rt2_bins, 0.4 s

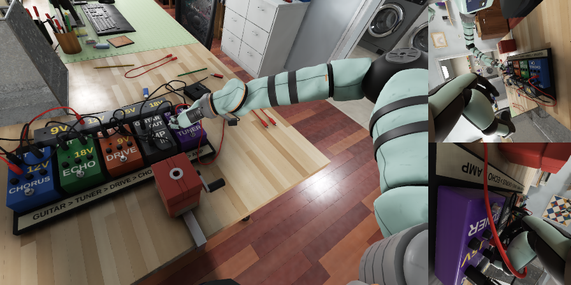R 607 -138 79, 81 23 -54, -35 93 -14, 0, tips 13 31 89, 15 50 92, 5 38 53. L 497 427 300, 73 -23 -64, 30 96 -1, 20, tips 13 -17 91, 14 -62 92, 5 -37 62. Base. Head -24 38. Camera 189 -33 482, 55 -33 -77, -40 -91 10

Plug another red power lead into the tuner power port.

0 129 128 127 150 143 129 255 128 128 128 128 128 128 128 128 128 128 128 128 128 128 128 193 128 128 128 128 128 128 128 128 128 128 128 128 128 128
